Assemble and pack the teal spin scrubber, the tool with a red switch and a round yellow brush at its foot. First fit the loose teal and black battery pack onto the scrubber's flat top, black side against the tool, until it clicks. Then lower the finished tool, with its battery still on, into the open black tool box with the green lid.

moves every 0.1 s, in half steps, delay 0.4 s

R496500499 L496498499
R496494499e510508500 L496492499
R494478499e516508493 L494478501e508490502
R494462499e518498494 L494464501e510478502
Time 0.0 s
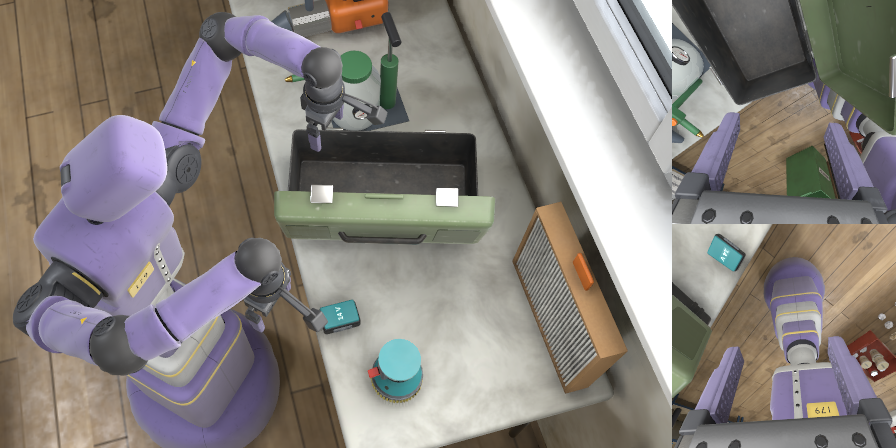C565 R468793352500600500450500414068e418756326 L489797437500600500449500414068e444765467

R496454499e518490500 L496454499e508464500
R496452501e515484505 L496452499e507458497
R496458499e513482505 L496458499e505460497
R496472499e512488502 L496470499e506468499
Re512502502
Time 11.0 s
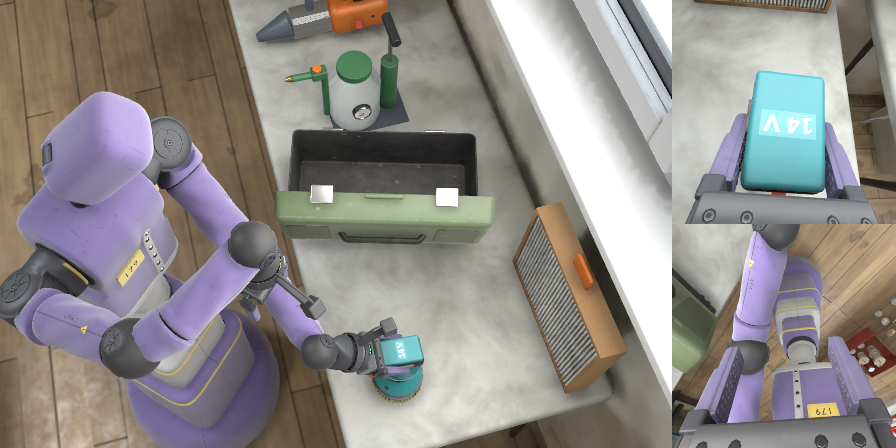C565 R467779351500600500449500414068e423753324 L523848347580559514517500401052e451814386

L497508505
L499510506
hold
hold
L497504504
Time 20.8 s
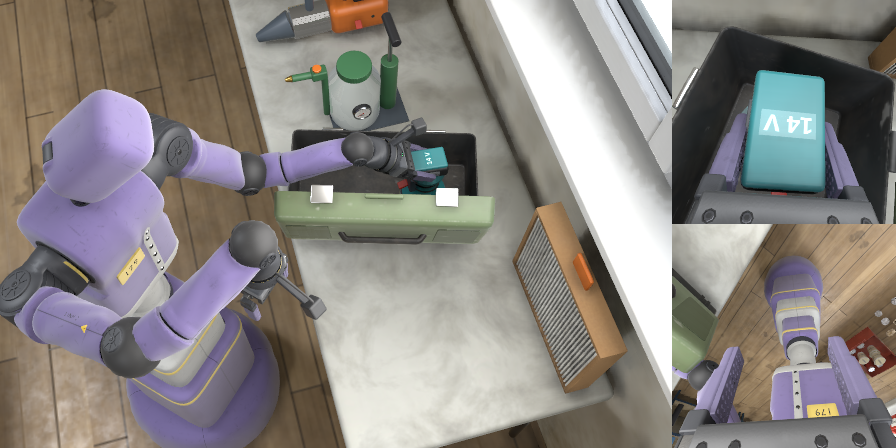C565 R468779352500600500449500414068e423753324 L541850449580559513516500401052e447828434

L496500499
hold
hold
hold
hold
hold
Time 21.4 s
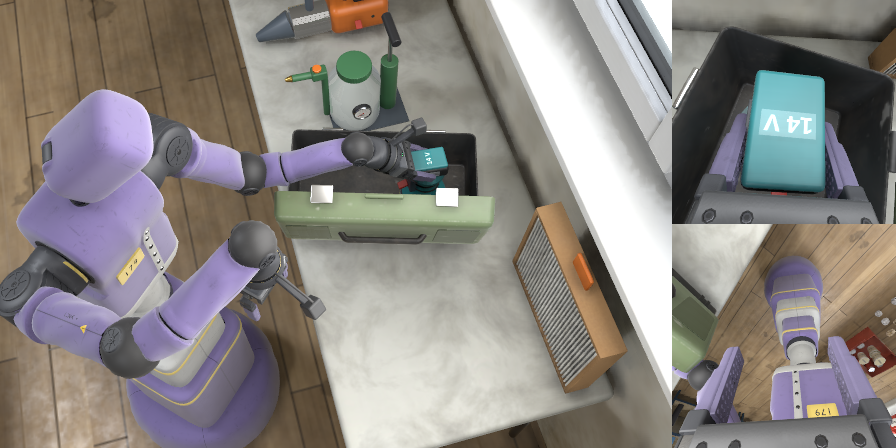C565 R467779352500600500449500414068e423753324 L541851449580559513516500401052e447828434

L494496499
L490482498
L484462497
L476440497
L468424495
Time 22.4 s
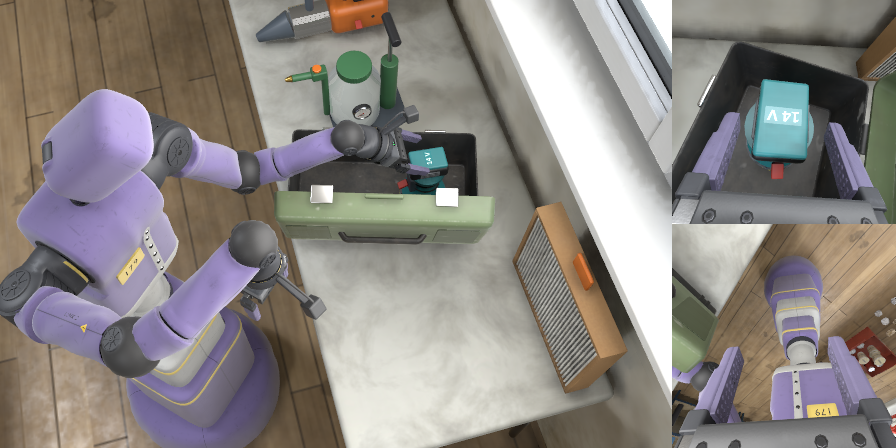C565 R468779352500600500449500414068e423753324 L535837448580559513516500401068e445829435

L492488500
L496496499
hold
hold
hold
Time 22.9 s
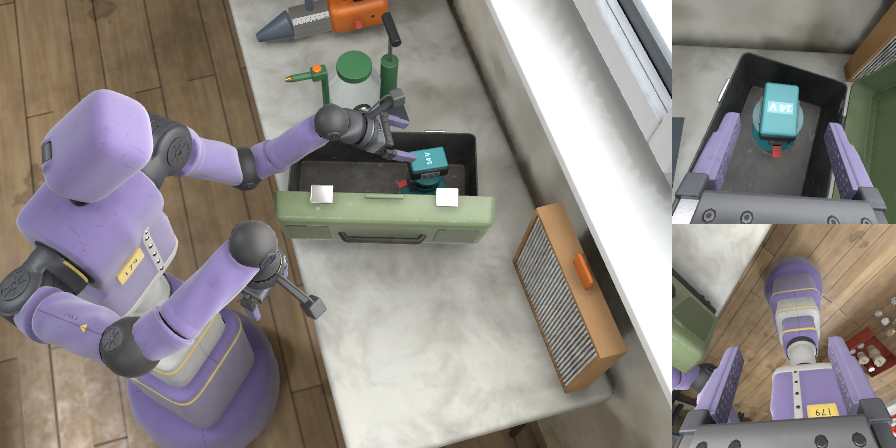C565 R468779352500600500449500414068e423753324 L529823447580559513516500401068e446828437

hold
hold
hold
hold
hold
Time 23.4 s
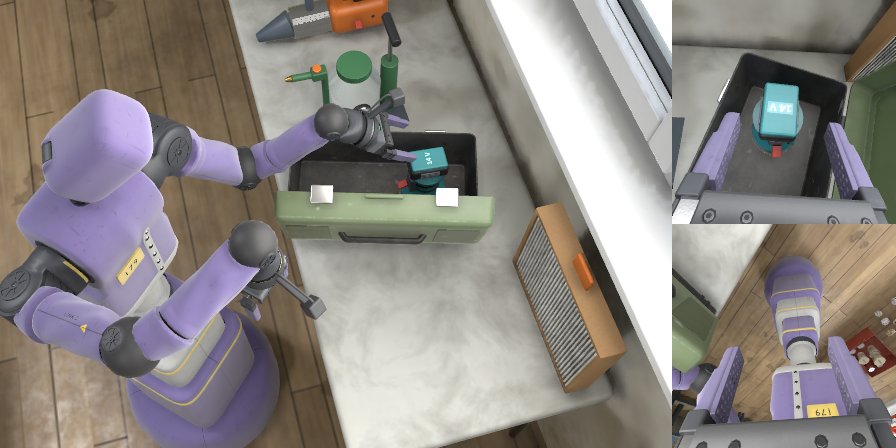C565 R468779352500600500449500414068e423753324 L529823447580559513516500401068e446828437

hold
hold
hold
hold
hold
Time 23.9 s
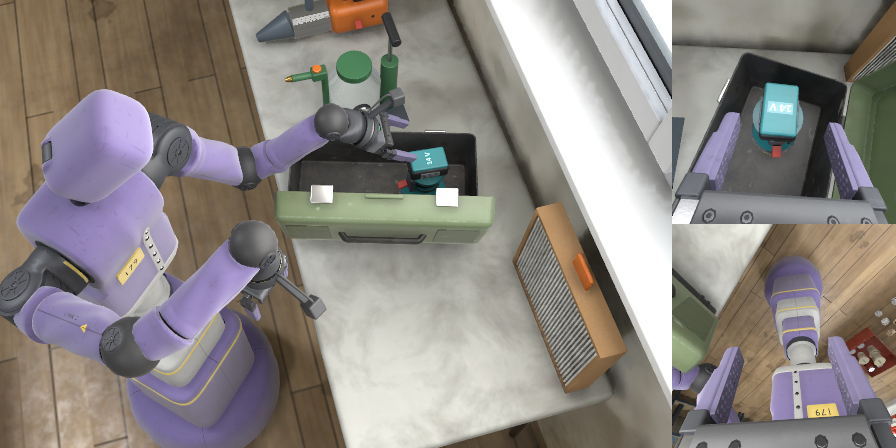C565 R468779352500600500449500414068e423753324 L529823447580559513516500401068e446828437

done
